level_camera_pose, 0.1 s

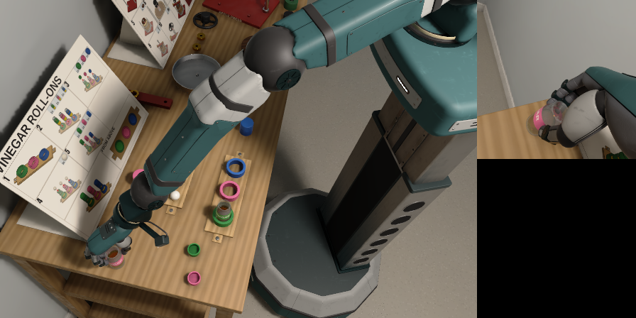R -213 930 328, 0 100 0, -91 0 -41, 29, tips 15 23 124, 25 67 126, 6 68 125. Base. Camera 987, 7 84 54, 100 -8 0
R447733332500600500409500459029t500500500i500500500m500500500 B500500500

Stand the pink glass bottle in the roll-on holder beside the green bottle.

R447725333500600500409500459015t502516496i498490497m500494498
